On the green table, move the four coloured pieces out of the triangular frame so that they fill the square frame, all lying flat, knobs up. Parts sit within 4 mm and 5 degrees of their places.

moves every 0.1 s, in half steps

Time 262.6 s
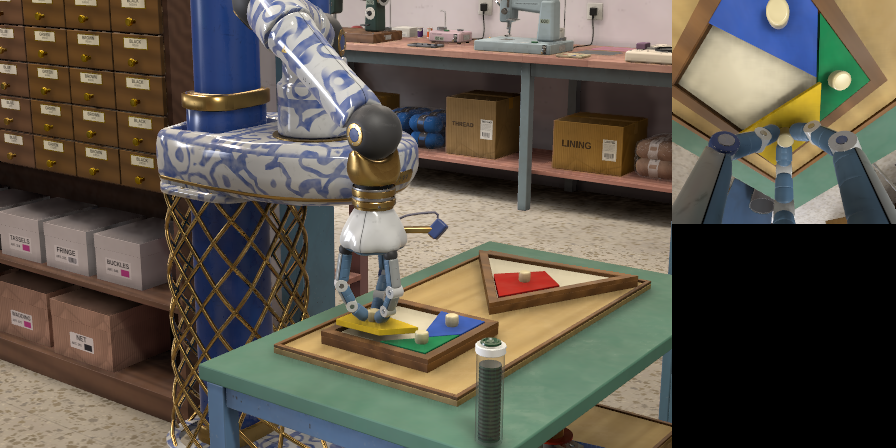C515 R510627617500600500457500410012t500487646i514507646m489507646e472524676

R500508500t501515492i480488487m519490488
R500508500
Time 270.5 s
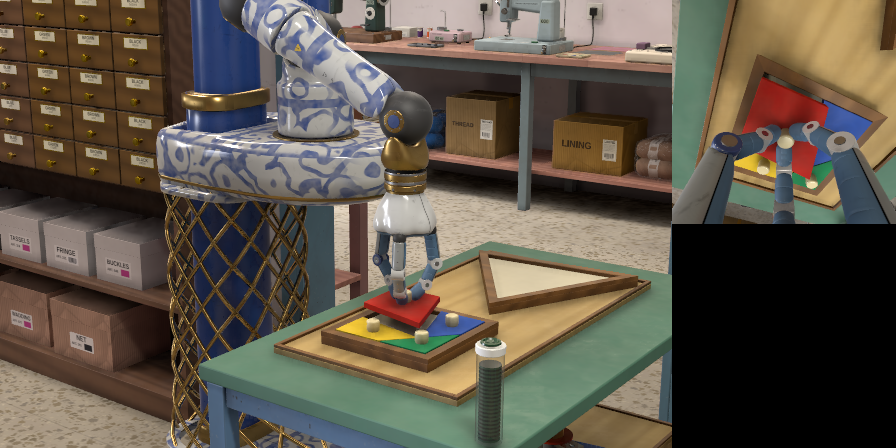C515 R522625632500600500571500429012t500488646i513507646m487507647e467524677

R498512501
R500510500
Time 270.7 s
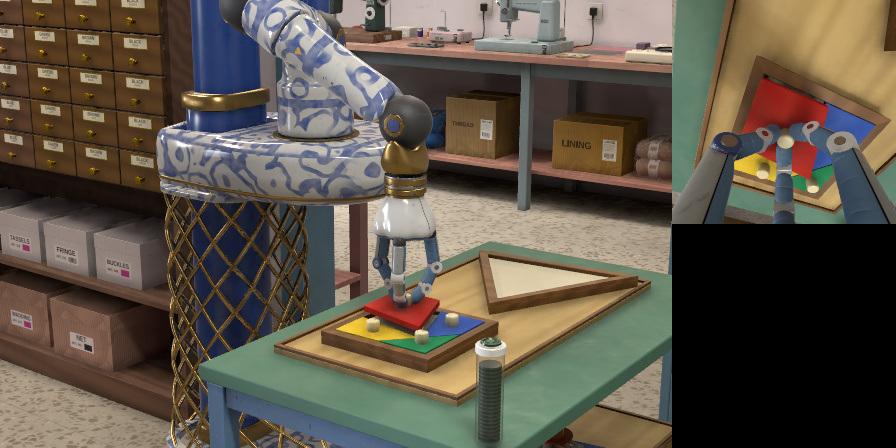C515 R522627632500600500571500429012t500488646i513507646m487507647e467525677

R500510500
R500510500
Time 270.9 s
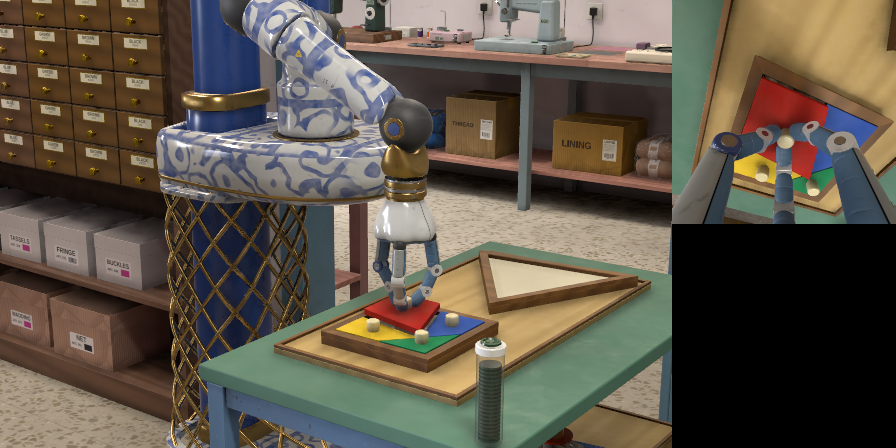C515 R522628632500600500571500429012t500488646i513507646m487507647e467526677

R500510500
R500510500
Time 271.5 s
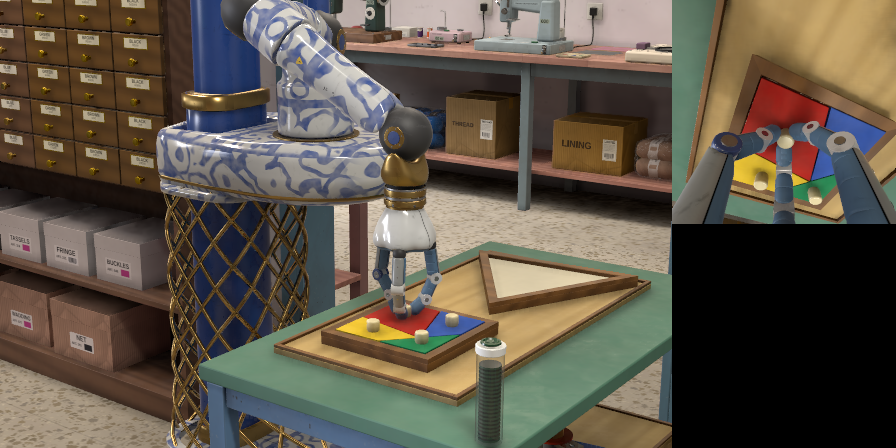C515 R522631632500600499571500429013t500487646i514507646m487507647e468527676

hold
R500502500t500506497i492496496m509496496
Rt500499500i499500500m501500500
Ri501500500m499500500
Rt500499500i501501500m498501500
R500498500t500498500i502501500m498501500
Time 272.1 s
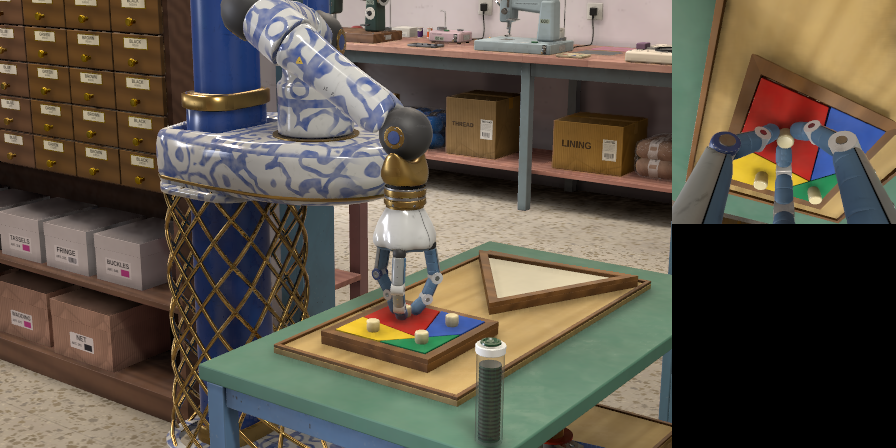C515 R522631632500600500571500429016t500486647i515508647m486508647e468527676

R501490502t500497500i502502500m498502500
R499472503t500490500i507504500m493504500
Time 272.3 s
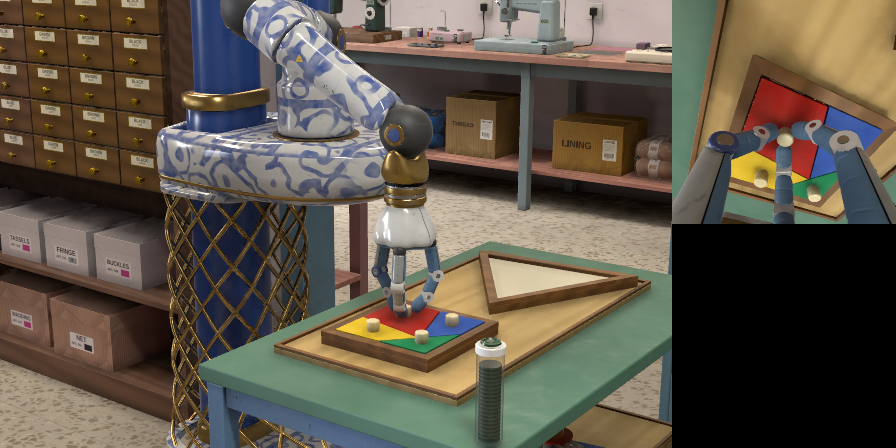C515 R522629632500600500571500429019t500484647i516509647m484509647e468527677

R497452507t500486500i511507500m489506500
R495432518t500483500i515509500m486508500
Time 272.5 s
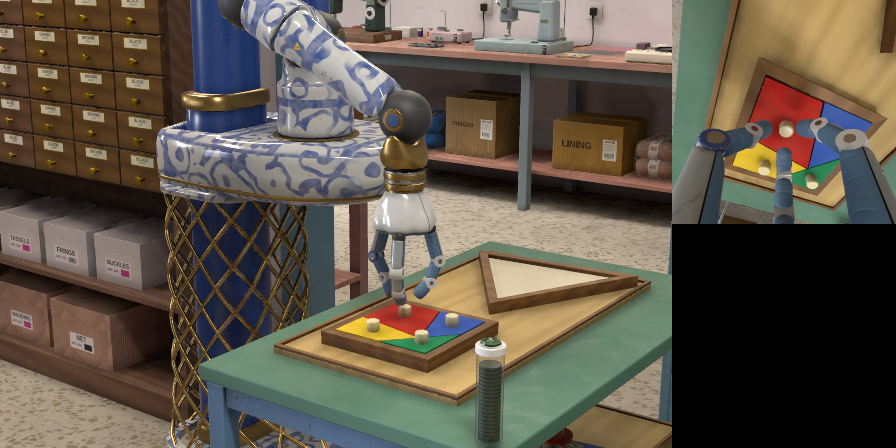C515 R522623633500600499571499429035t500474647i523513647m478513647e466523678

R492420532t500487500i511507500m489507500
R488414547i506504500
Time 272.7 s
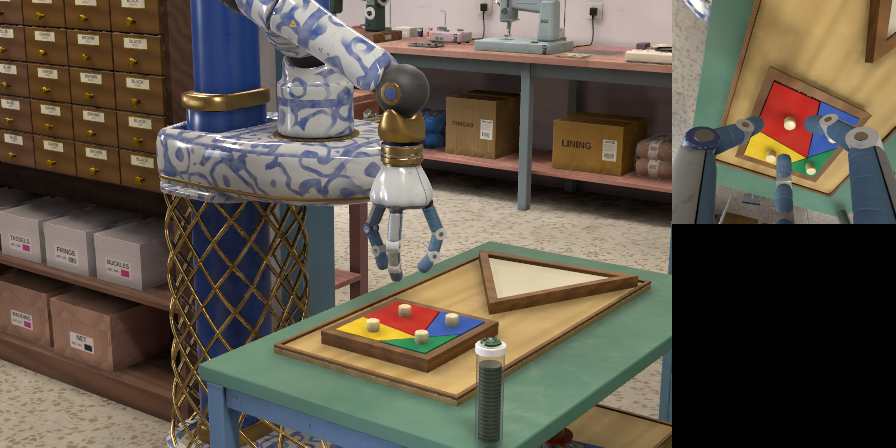C515 R521614637500600499571499429052t500466647i530517647m471517647e464517681

R485414556
R485426553
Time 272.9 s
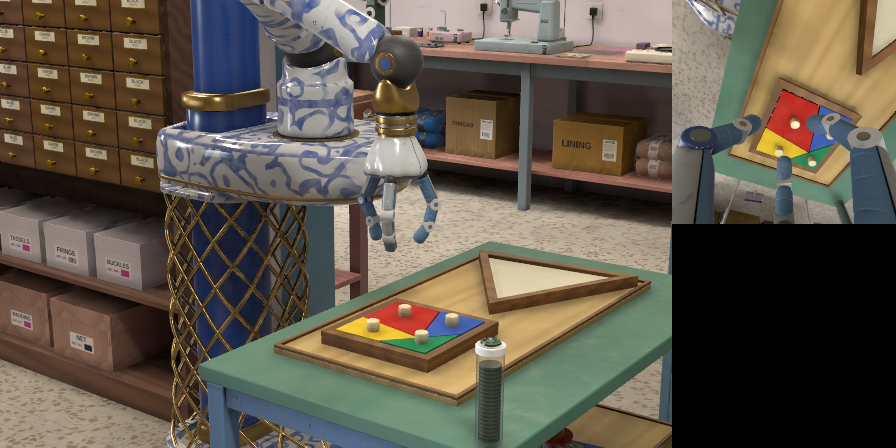C515 R519605643500600499571499429055t500464647i531518647m469518647e461509686

R488444547
R492466532
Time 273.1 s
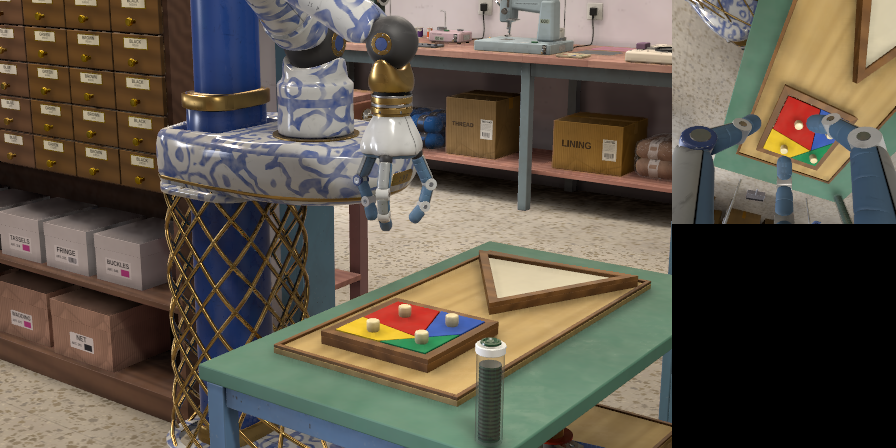C515 R518599648500600499571499429056t500464647i531518647m469518647e458504690

R496482515
hold
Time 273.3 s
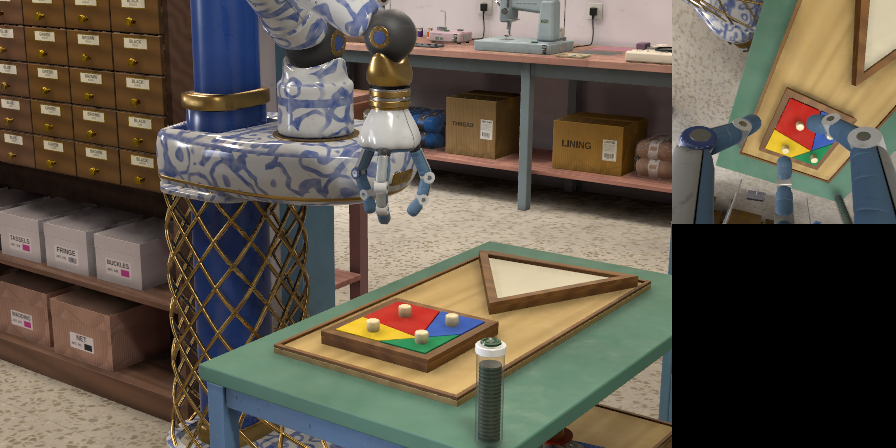C515 R518598649500600499571499429056t500464647i531518647m469518647e458502692

hold
hold
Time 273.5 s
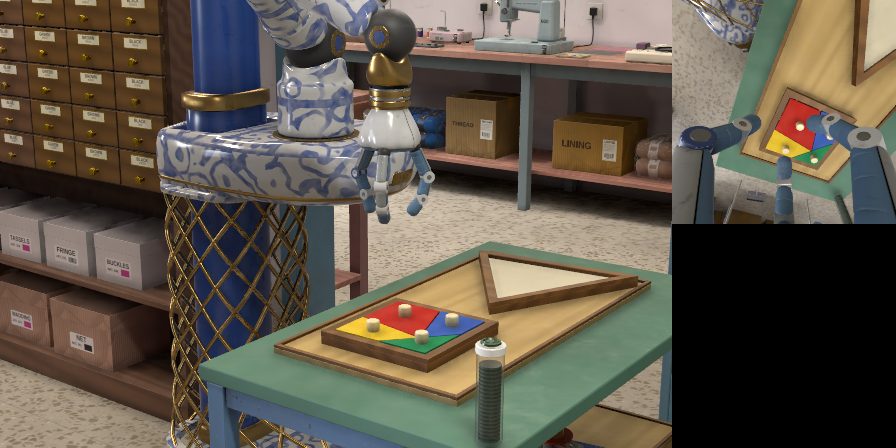C515 R518598649500600499571500429056t500464647i531518647m469518647e458502692

hold
hold
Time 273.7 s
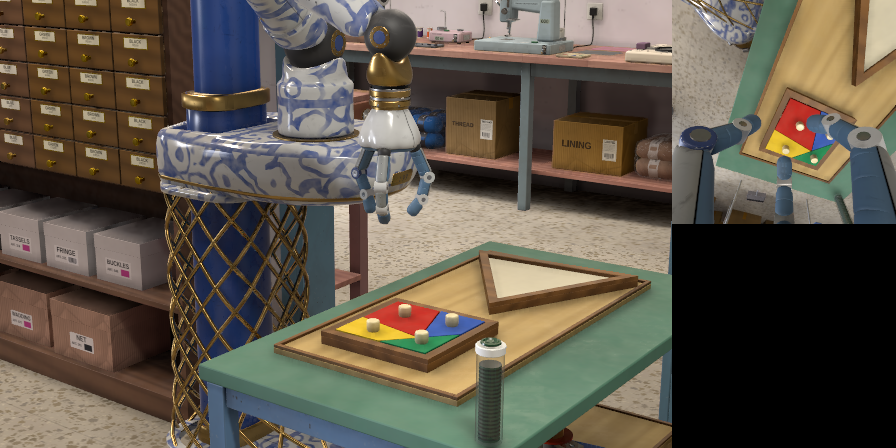C515 R518598649500600500571500429056t500464647i531518647m469518647e458502692

hold
hold
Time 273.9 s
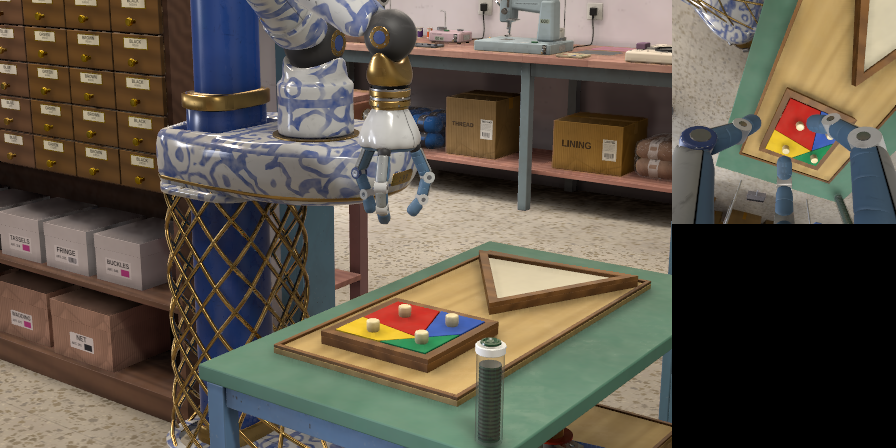C515 R518598649500600500571500429056t500464647i531518647m469518647e458502692

hold
hold
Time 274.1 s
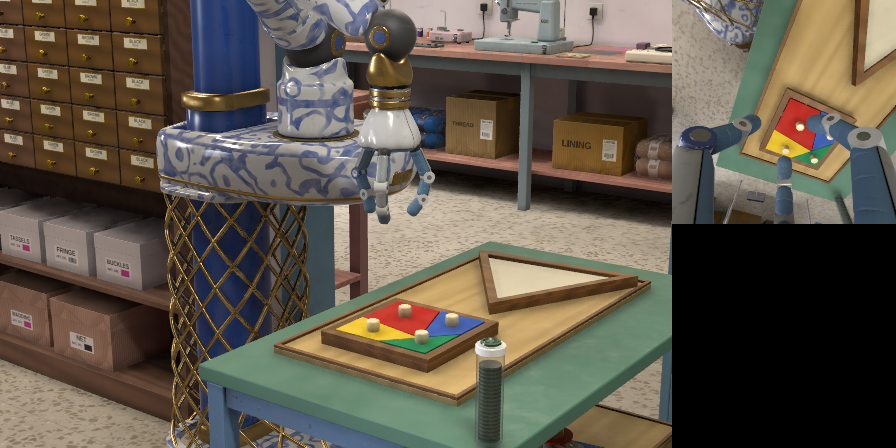C515 R518598649500600500571500429056t500464647i531518647m469518647e458502692

done
